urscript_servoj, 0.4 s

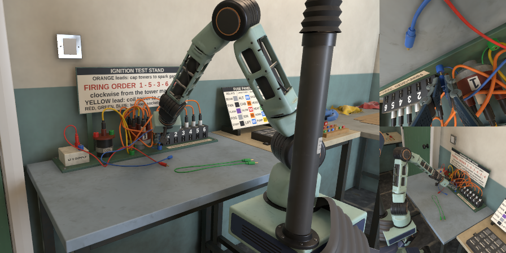R joints -60 24 -43 123 -92 17 131, 599 77 61, 74 -26 -63, 34 94 1, 11. Torso joints 164. Base. Camera -398 655 387, 79 -57 -23, -58 -81 2
servoj([-1.0399, 0.4250, -0.7537, 2.1406, -1.6040, 0.2925, 2.2867])
rq_move(235)
set_torso([0.164])
set_base([0.000, 0.000, 0.0000])

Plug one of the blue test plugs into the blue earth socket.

servoj([-1.0316, 0.4292, -0.7412, 2.1317, -1.5329, 0.2902, 2.2171])
rq_move(255)
set_base([0.000, 0.000, -0.0001])
